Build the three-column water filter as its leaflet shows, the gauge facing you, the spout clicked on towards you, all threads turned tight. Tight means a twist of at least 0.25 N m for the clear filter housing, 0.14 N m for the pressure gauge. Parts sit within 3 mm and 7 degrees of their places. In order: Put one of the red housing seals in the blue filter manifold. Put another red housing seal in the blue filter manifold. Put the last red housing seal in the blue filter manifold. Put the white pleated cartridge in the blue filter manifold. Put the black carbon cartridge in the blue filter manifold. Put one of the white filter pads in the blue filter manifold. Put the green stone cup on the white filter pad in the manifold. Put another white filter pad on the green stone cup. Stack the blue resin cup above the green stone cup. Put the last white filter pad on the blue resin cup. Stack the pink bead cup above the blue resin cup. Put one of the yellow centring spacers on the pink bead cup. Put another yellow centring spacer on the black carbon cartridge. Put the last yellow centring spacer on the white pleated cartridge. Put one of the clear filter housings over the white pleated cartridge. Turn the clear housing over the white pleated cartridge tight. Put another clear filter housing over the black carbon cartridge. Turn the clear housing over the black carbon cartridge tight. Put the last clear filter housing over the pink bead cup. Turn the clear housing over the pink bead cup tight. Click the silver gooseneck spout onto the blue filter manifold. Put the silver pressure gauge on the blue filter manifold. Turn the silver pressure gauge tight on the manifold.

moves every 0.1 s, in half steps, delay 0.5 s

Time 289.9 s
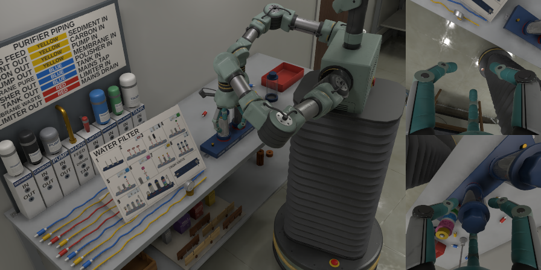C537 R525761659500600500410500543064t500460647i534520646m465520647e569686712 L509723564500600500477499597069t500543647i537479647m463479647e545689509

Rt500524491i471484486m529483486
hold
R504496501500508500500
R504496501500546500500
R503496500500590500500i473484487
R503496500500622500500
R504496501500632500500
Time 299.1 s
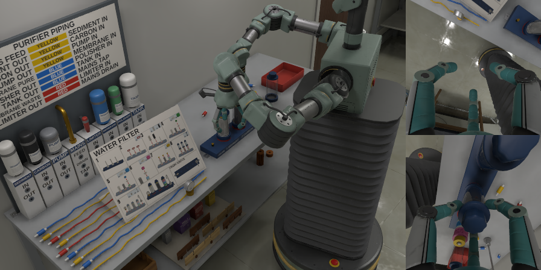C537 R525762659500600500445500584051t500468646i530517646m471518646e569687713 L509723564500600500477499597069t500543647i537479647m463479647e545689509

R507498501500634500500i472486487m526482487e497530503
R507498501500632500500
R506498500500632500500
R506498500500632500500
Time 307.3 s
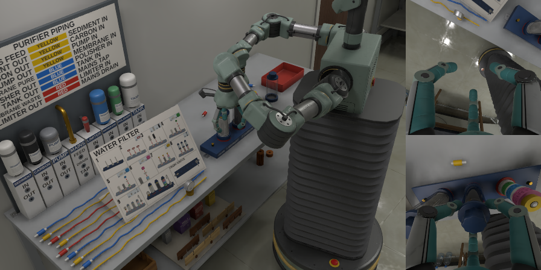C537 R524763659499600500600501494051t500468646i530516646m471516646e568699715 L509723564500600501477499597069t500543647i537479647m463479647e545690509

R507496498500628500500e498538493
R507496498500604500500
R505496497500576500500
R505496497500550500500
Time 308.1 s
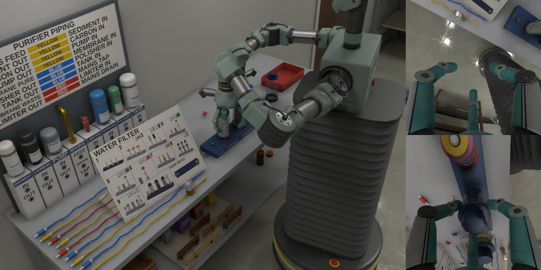C537 R524763660500600500504500400051t500468646i529517646m470516646e568708715 L509723565500600500477499597069t500543647i537479647m463479647e545689509

R505496497500516500500
R505496497500514500500
R507496495500510500500i470490488
R507496495498508499500
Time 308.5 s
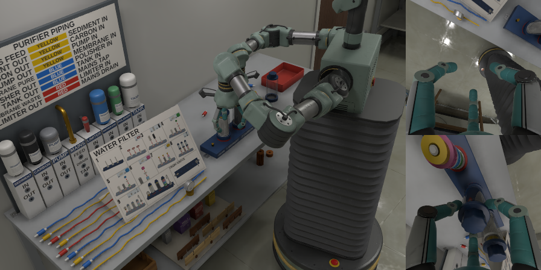C537 R524763660500600501480501402051t500468646i530516646m471517646e568711714 L509723565500600500477500597069t500543647i537479647m463479647e545689509

R507496495500506500500i469491488m525482488
R504496501500500500500
hold
hold
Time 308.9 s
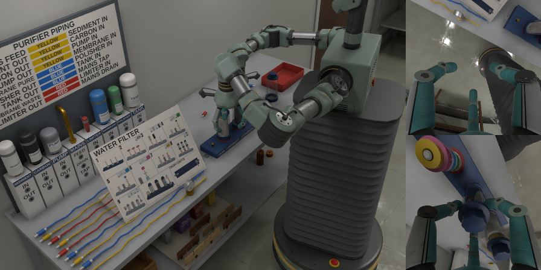C537 R524763660500600501472501404051t500468646i531515646m472518646e568711714 L509723565500600500477499597069t500543647i537479647m463479647e545689509

Ri468491487m525481487
hold
Rt500518493i472492490m522484490
Rt500508498i488497497m509493497
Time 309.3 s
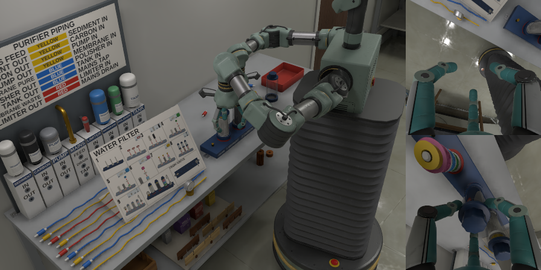C537 R524763660500600501472501404051t500468646i531515646m472518646e568711714 L509723565500600500477500597069t500543647i537479647m463479647e545689509

Rt500499500i501500500m500501500
Rt500498500i502501500m499501500
Rt500497500i502501500m498501500
Rt500496500i503502500m497501500
Rt500489500i507505500m491504500
Rt500491500i505505500
Rt500493500m494502500
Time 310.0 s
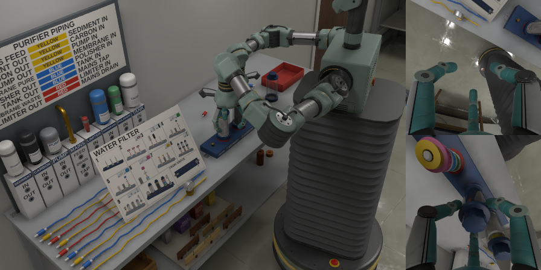C537 R524763660500600501472501404054t500467646i533516646m470519647e568711714 L509723564500600500477499597069t500543647i537479647m463479647e545689509

hold
hold
R503496500i500501500
R503494500
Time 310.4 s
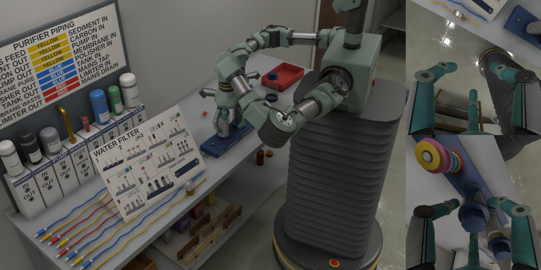C537 R524763660500600501472501404069t500458646i538520646m463522647e568711714 L509723564500600500477499597069t500543647i537479647m463479647e545689509

R503480500
R503462503
R505440504500498500500
R508426509500496500500
R521428524500490500500
R534438543500482500500
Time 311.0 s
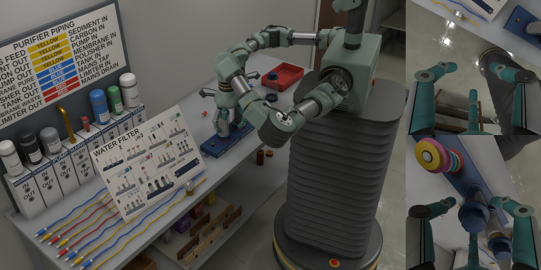C537 R524762660500600501472501404073t500455646i538522646m461523647e568711714 L509723564500600500477499597069t500543647i537479647m463479647e545689509

R551456569500468500500
R564470588500454500500
R573482599500442500500
R576484601500434500500
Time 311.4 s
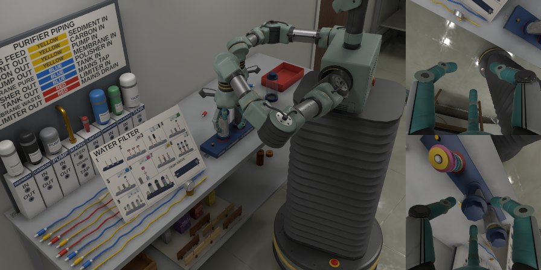C537 R525752660500600501473501404073t500455646i538522646m461523647e568702716 L509723564500600500477499597069t500543647i537479647m463479647e545689509

R576484601498428499500
R575484600498424499500
R575486600500422500500
R575488600501422498500
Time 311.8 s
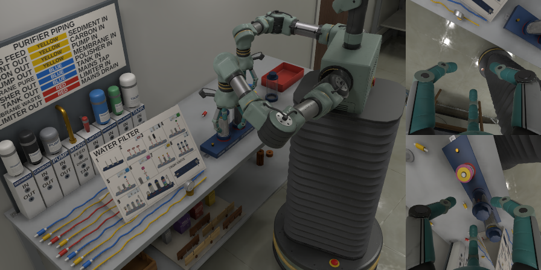C537 R534745673500600501495501400073t500455646i538522646m461522647e578697731 L509723564500600501477499597069t500543647i537479647m463479647e545689509

R576494601501424498500
R576500601501426498500
R575512600500434500500
R570524596500444500500
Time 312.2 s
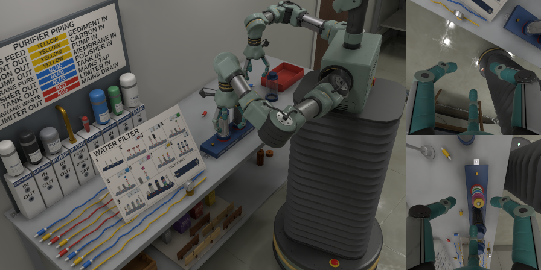C537 R547742691499600500539500408073t500455646i538522646m461522647e595692747 L509723564500600501477499597069t500543647i537479647m463479647e545689509

R559542578500458500500
R545554561501472498500
R529556536501484498500
R514546517
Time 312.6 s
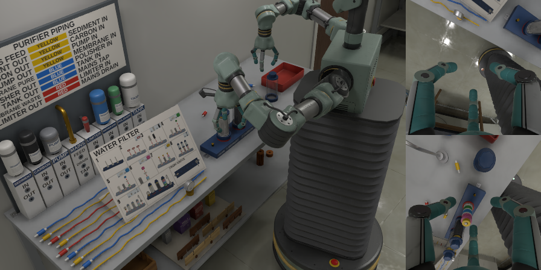C537 R561742710499600500577500437073t500455646i538522646m461522647e615690759 L509723564500600501477499597069t500543647i537479647m463479647e545689509

R506528505500498500500
hold
hold
hold
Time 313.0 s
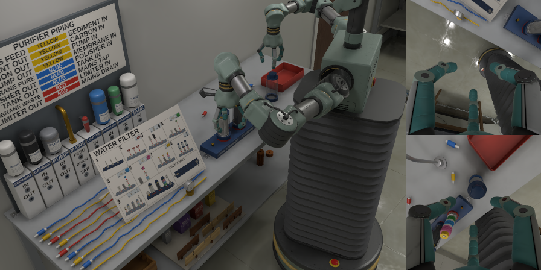C537 R570748723499600500590500457073t500455646i538522646m461522647e627693763 L509723565500600500477499597069t500543647i537479647m463479647e545689509

R503498500
hold
hold
hold
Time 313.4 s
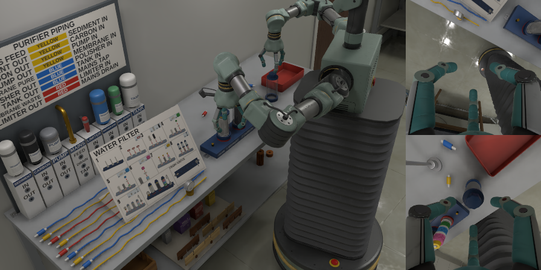C537 R571755725500600500591500459073t500455646i538522646m461522647e630696764 L509723565500600500477500597069t500543647i537479647m463479647e545689509

R502518501500498500500
R500540503
R500564503500498500500
R502574501
R502568501
R503550500
R503526500
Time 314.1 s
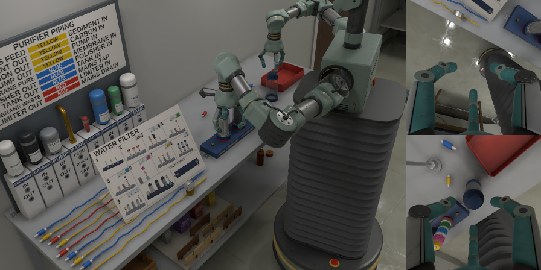C537 R571758725500600500592500460073t500455646i538522646m461522647e630698765 L509723564500600500477499597069t500543647i537479647m463479647e545689509

hold
hold
hold
Rt500508500i493496500m507496500
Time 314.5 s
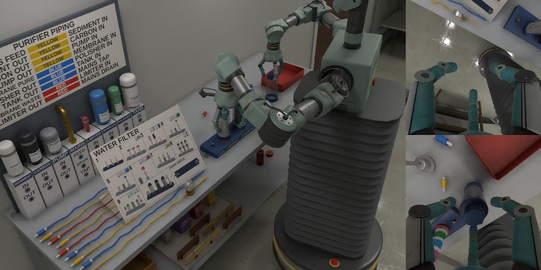C537 R571770725500600500592500460073t500455646i538522646m461522647e629704765 L509723565500600500477500597069t500543647i537479647m463479647e545689509

Rt500512500i490494500m510494500
Rt500512500i490494500m510494500
Rt500504500i497498500m504498500
Rt500505499i492496498m508496498
Rt500513495i482489493m518490493
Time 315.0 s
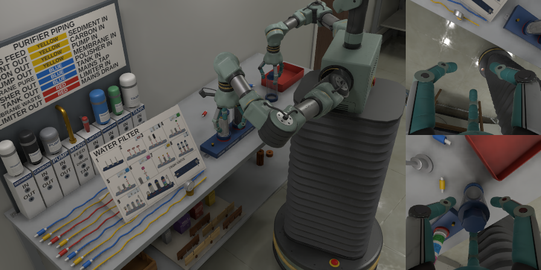C537 R571772725500600500592500460073t500455646i538522646m461522647e629706765 L509723565500600500477499597069t500543647i537479647m463479647e545689509

Rt500521492i472484487m527484487
hold
R500486500i474485488
R497466500500498500500m525486488
R480440501500490500500
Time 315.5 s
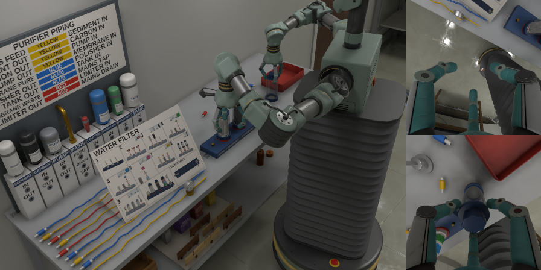C537 R571772725500600500592500460053t500466646i530517646m470517646e629706765 L509723565500600500477499597069t500543647i537479647m463479647e545689509

R459418501500478500500
R433410500500458500500
R413414496500438500500
R406426492500422500500
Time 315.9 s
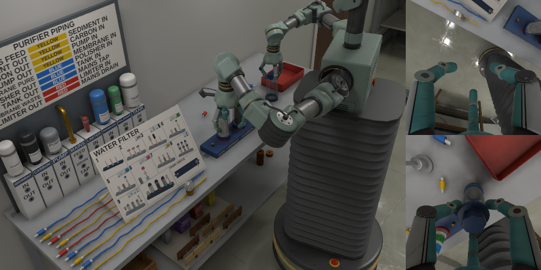C537 R571770725500600500592500461051t500467646i529517646m471516646e629705765 L509723565500600500477500597069t500543647i537479647m463479647e545689509

R413440487500412500500
R422450483502402501500
R430456476500390503500
R438458470500382503500
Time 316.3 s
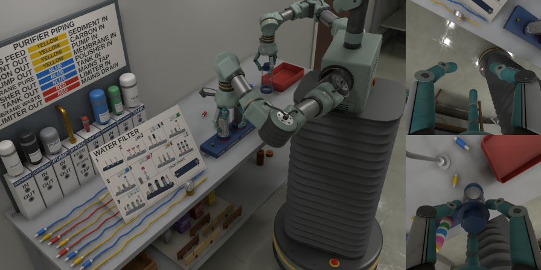C537 R560755726500600500599500483051t500467646i530517646m471516646e621695762 L509723565500600500477500597069t500543647i537479647m463479647e545689509

R448458465499378502500
R459458459500378500500
R469460454500378500500
R478460449502378501500
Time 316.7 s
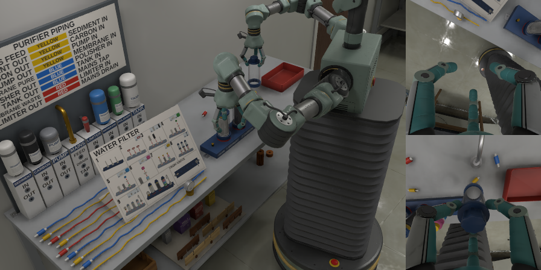C537 R546747723501600500594499533051t500467646i530517646m471516646e610688756 L509723565500600500477500597069t500543647i537479647m463479647e545689509

R486460443500378503500
R497458434499378502500
R506458426500380500500
R516460418500386500500m525487489
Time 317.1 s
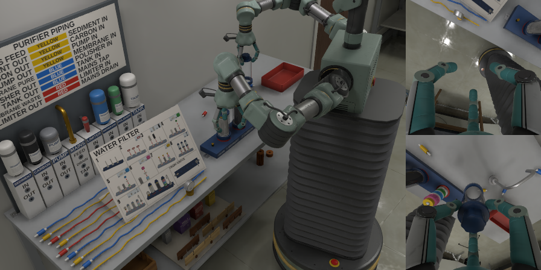C537 R536740716501600500545500589051t500467646i530517646m471516646e601680748 L509723564500600500477499597069t500543647i537479647m463479647e545689509

R527462412500394500500
R535470411498408499500
R544480411498424499500
R540494426500444500500
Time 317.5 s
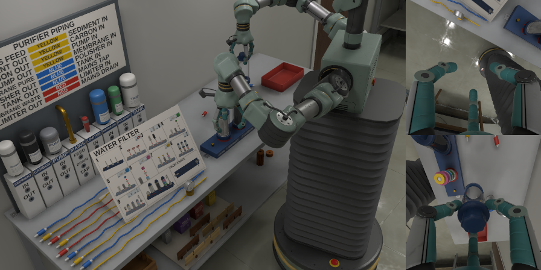C537 R534732703500600500461500592051t500467646i530517646m471516646e594671740 L509723564500600500477499597069t500543647i537479647m463479647e545689509

R530506447500466500500
R518512473500484500500
hold
R504502498497498500500
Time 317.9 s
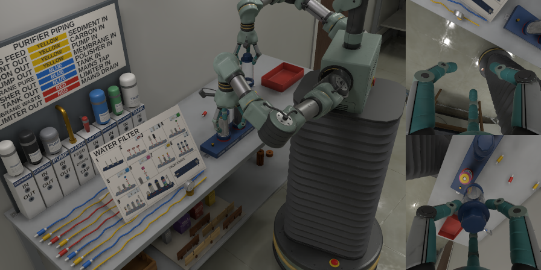C537 R539727687500600500416500554051t500467646i530517646m471517646e592666734 L509723564500600501477499597069t500543647i537479647m463479647e545689509

hold
hold
hold
hold
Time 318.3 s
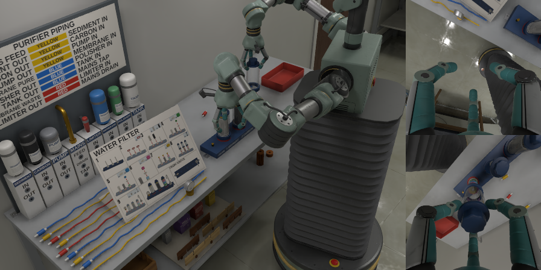C537 R543728680500600501408500540051t500467646i530517646m471517646e590666732 L509723564500600500477499597069t500543647i537479647m463479647e545689509

hold
R504510501
R504524501
R504536501
R504542501
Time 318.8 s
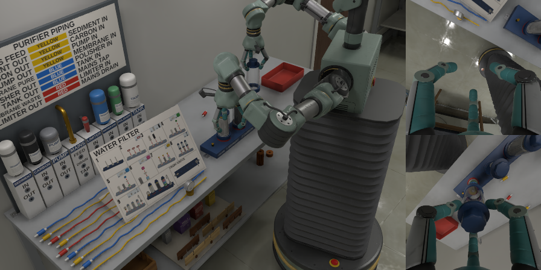C537 R543729680500600500408500539051t500467646i530517646m471517646e590666733 L509723564500600500477499597069t500543647i537479647m463479647e545689509

R504562501e482546505
R504582501e478560507
R503598500e475568505
R503596500e479568506
R503578500
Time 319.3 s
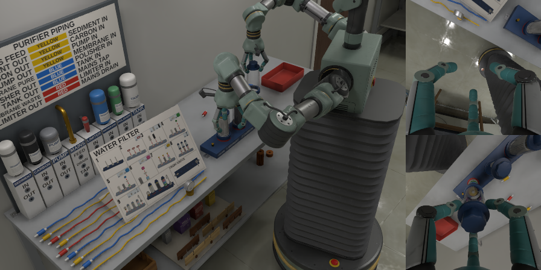C537 R543733680500600500408500539051t500467646i530517646m471517646e588670733 L509723564500600500477499597069t500543647i537479647m463479647e545689509

R504556501
R504534501502500501500
R504522501
R503510500
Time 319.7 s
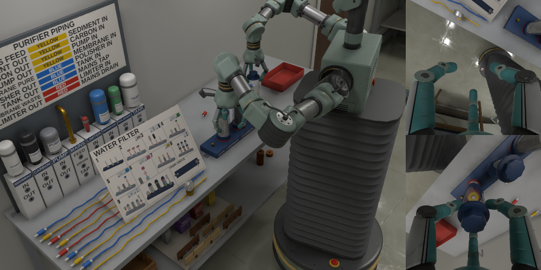C537 R543749680500600500408500540051t500467646i530517646m471517646e585681735 L509723564500600500477499597069t500543647i537479647m463479647e545689509

hold
hold
R503498500500546500500i474487488
R503498500500592500500
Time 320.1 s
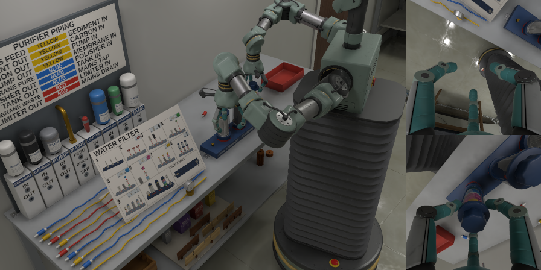C537 R543759680500600500408500540051t500467646i530517646m471517646e584686736 L509723565500600500477499597069t500543647i537479647m463479647e545689509

R503498500500626500500
R502498501500632500500
R503498503500634500500
R504498501502634501500
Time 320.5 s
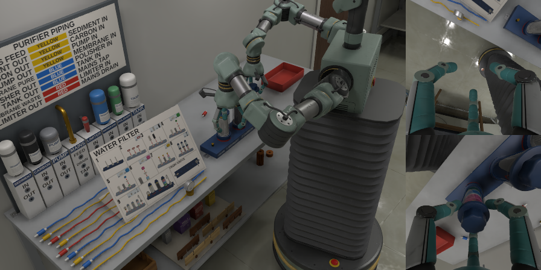C537 R543760680500600500409500540051t500467646i530516646m471517646e583687735 L509723564500600500477499597069t500543647i537479647m463479647e545689509

R504498501502634501500e497534503
R504498501500632500500
R504498501500632500500
R504498501500632500500
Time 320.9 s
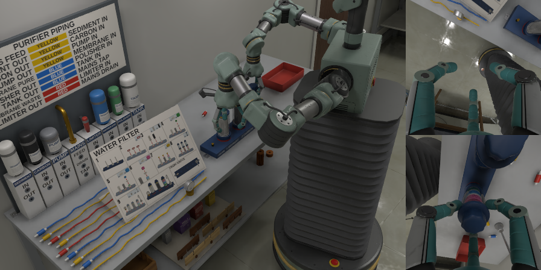C537 R543761680501600500461500592051t500467646i529517646m471517646e583691736 L509723564500600500477499597069t500543647i537479647m463479647e545689509

R504498501500634500500
R504498501500634500500e497540500
R504498501500634500500
R504498501500632500500
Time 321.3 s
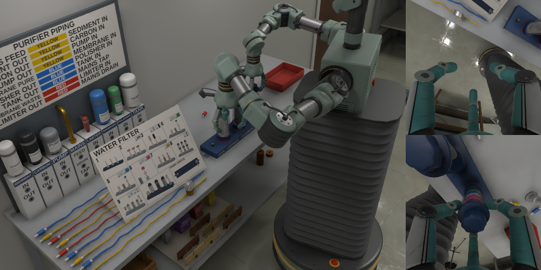C537 R543761680500600500542500591051t500467646i530517646m471517646e583697737 L509723564500600500477499597069t500543647i537479647m463479647e545689509

R503498500500632500500
R504498498500632500500
R504498498500634500500e497548492
R504498498500634500500
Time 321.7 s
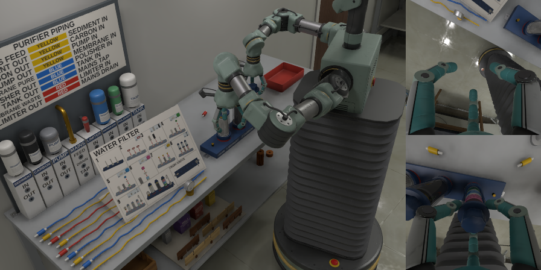C537 R543761680500600500596500529051t500467646i530517646m471517646e583704738 L509723564500600500477499597069t500543647i537479647m463479647e545689509

R503498500500632500500
R503498500500632500500e497526492
R503498500500632500500e498510496
R503498500500632500500e500502500
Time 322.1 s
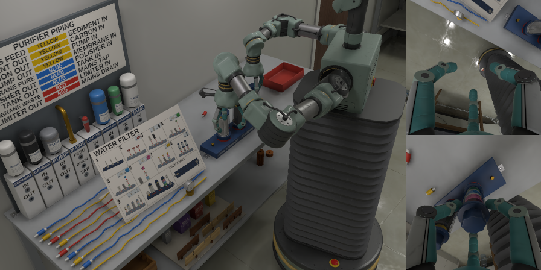C537 R543761680500600500591500458051t500467646i530517646m471517646e583709737 L509723564500600500477499597069t500543647i537479647m463479647e545689509

R503498500500632500500
R503498500500626500500
R503498500500588500500
hold
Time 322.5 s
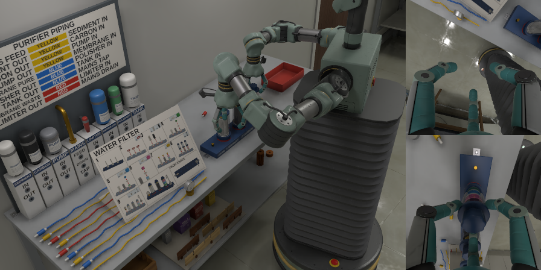C537 R543761680500600500529500404051t500467646i529517646m471517646e583716736 L509723565500600500477499597069t500543647i537479647m463479647e545689509

hold
hold
R503498500t500515495i480489492m519490493
Rt500505498i493496498m507497498
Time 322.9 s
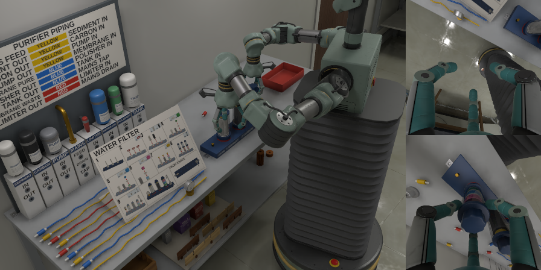C537 R543761680500600500442500418051t500467646i529517646m471517646e583719735 L509723564500600500477499597069t500543647i537479647m463479647e545689509

Rt500499500i501500500m499500500
Rt500498500i502501500m498501500
Rt500497500i503502500m498502500
Rt500497500m498502500
hold
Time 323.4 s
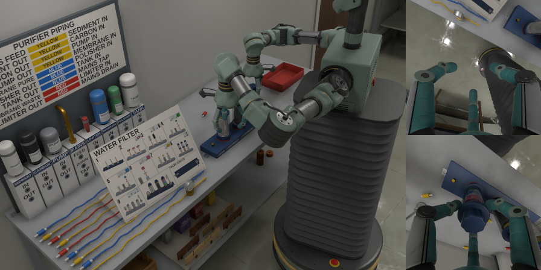C537 R543761680500600500434500424054t500465646i531517646m469517646e582720735 L509723564500600500477499597069t500543647i537479647m463479647e545689509

Ri501501500
R504498501499494502500t500499500i501501500m499501500
R504498501499454502500t500498500m499501500
R502498501500410500500t500498501
R502496501500378500500
R503498500500370500500i501500501
R504498501500368500500
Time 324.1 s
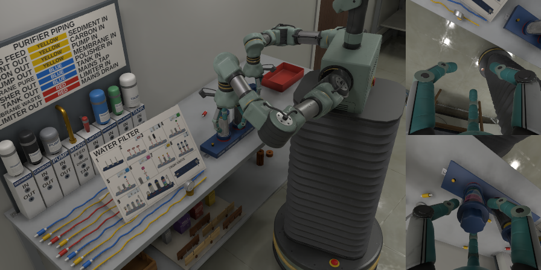C537 R543761680500600500435500424061t500462646i533519646m467519646e583720735 L509723564500600500477499597069t500543647i537479647m463479647e545689509

R504498501500368500500
R502496501500368500500
R503496500500368500500
R503496500499368502500
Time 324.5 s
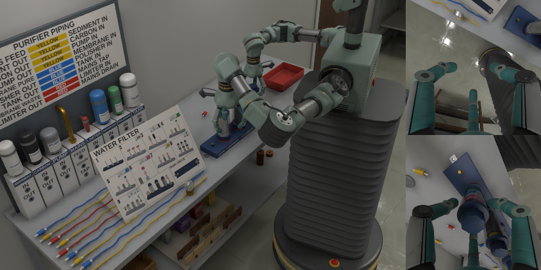C537 R543761680500600500495500400063t500460647i534520646m466520646e583714736 L509723564500600500477499597069t500543647i537479647m463479647e545689509

R504498501499368502500
R503498503500368500500
R503498503500366500500
R502496501500366500500
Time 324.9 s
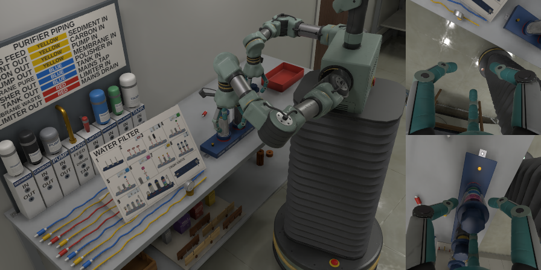C537 R543761680500600500570500429064t500460647i535520647m466520646e583706737 L509723564500600500477499597069t500543647i537479647m463479647e545689509

R503496500500368500500
R503498500500368500500
R503498500500368500500
R502498501500368500500e498478493
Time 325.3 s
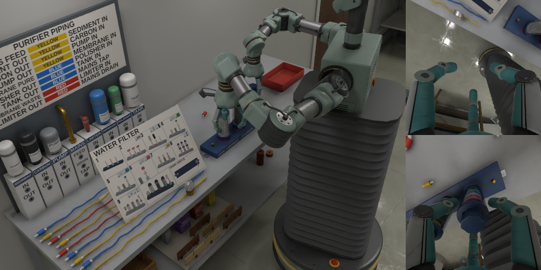C537 R543761680500600500600500505064t500460647i535520647m466520646e583699737 L509723564500600500477499597069t500543647i537479647m463479647e545689509

R503496503500368500500
R504498501500366500500
R503496500500366500500
R503498500500368500500
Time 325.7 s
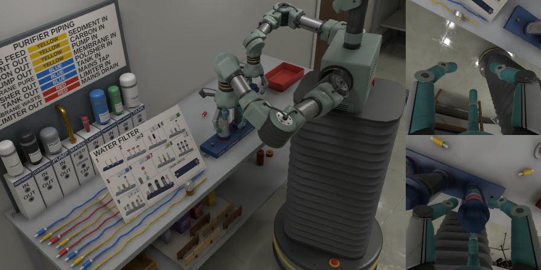C537 R543761680500600500563500578064t500460647i535520647m466520646e583692737 L509723564500600500477499597069t500543647i537479647m463479647e545689509

R502498501500368500500
R504498501498368499500
R503498503498374499500
R503496503500414500500
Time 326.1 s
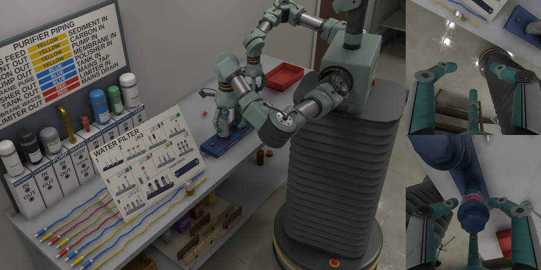C537 R543761680500600500484500599064t500460647i535520647m466520646e583688735 L509723564500600500477499597069t500543647i537479647m463479647e545690509

R503496500500458500500
hold
R503498500
hold
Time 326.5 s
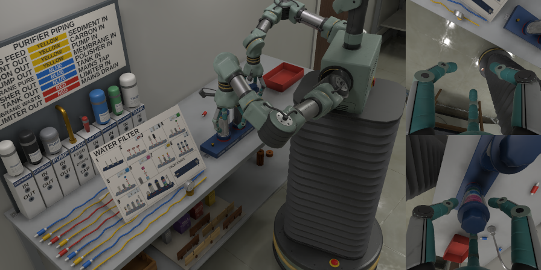C537 R543761680500600500417500556064t500460647i535520647m466520646e583684734 L509723564500600500477499597069t500543647i537479647m463479647e545690509

Rt500505500i496498500m503498501
Rt500508500i493496500m506496501
Rt500507499i491495498m507496499
Rt500503500i497499500m502499500
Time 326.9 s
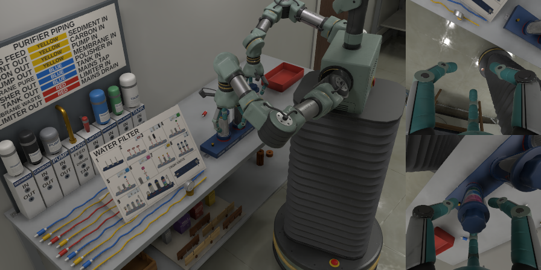C537 R543761680500600500408500539064t500460647i535520647m466520646e583683734 L509723564500600500477499597069t500543647i537479647m463479647e545690509

Rt500506498i492496497m508495497
Rt500515495i482490493m518489493
Rt500523491i472484487m528484487
Rt500523491i472484486m528484487
R503496500500508500500i472484487
R503496500500546500500t500522492
R503496500500590500500
R502496501499622502500
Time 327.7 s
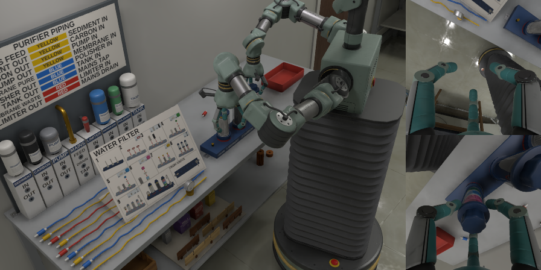C537 R543761680501600500408500540051t500467646i529517646m471517646e583683734 L509723564500600500477499597069t500543647i537479647m463479647e545690509

R502496501500632500500e499530510
R503496503502634501500
R504496501502632501500
R504496501502632501500
R504496501500632500500
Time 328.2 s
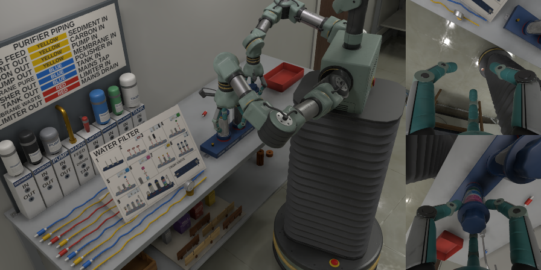C537 R543761680501600500421500561051t500467646i529517646m471517646e583684734 L509723564500600500477499597069t500543647i537479647m463479647e545690509

R504496501500634500500
R504498501500634500500
R504498501500634500500
R504496501500634500500
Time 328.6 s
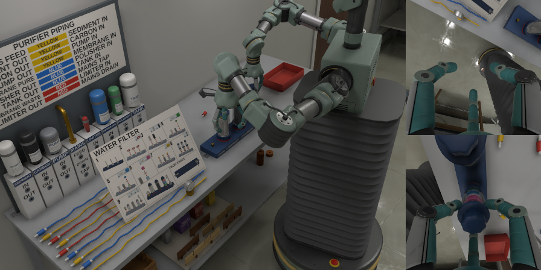C537 R543761680500600500502500600051t500467646i530517646m471517646e583690736 L509723564500600501477499597069t500543647i537479647m463479647e545689509

R504496501500632500500
R504498501500632500500e497540500
R504498501500632500500
R504496501500634500500
